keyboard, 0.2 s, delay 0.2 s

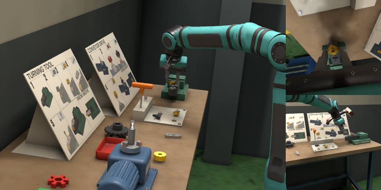R 166 532 1998, 6 91 41, -99 0 14, 32. Camera 643, 2 29 96, 100 -7 0

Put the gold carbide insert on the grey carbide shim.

> f4 w2 x10
